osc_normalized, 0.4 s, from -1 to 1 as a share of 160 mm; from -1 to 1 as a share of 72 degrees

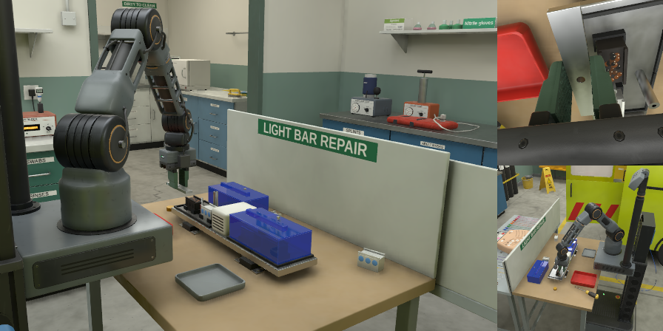R 401 301 120, 1 0 -100, 100 0 1, 21. Base. Camera -241 -951 513, 57 79 -23, 81 -58 2

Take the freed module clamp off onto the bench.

[-0.249, 0.511, -0.347, 0.000, 0.000, 0.000, 0.67, 0.000, 0.000, 0.000]
